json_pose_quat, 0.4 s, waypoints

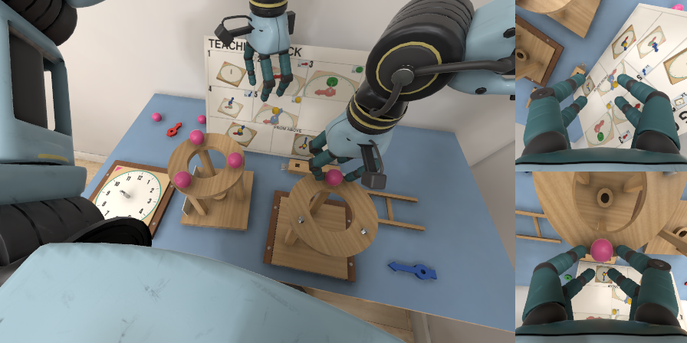R 360 -34 203, 8 2 -100, -32 95 -1, 38, tips 19 -27 131, 19 28 131, -19 17 129, -19 -17 129. L 484 149 250, 1 -1 -100, 69 72 0, 42, tips 19 29 131, 19 -29 131, -19 -29 131, -19 29 131. Head 21 58. Camera 117 25 517, 49 19 -85, 36 -93 0
{"right": {"position": [0.360, -0.034, 0.203], "rotation": [0.041, -0.163, 0.986, 0.003], "gripper": 0.038, "thumb": [0.019, -0.027, 0.131], "index": [0.019, 0.028, 0.131], "middle": [-0.019, 0.017, 0.129], "ring": [-0.019, -0.017, 0.129]}, "left": {"position": [0.484, 0.149, 0.250], "rotation": [0.005, 0.372, 0.928, -0.002], "gripper": 0.042, "thumb": [0.019, 0.029, 0.131], "index": [0.019, -0.029, 0.131], "middle": [-0.019, -0.029, 0.131], "ring": [-0.019, 0.029, 0.131]}, "head": [0.372, 1.014]}

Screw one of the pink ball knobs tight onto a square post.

{"right": {"position": [0.349, -0.023, 0.204], "rotation": [0.031, -0.563, 0.826, 0.020], "thumb": [0.019, -0.028, 0.131], "index": [0.019, 0.027, 0.131], "middle": [-0.019, 0.026, 0.131], "ring": [-0.019, -0.026, 0.131]}, "left": {"position": [0.483, 0.149, 0.250]}}
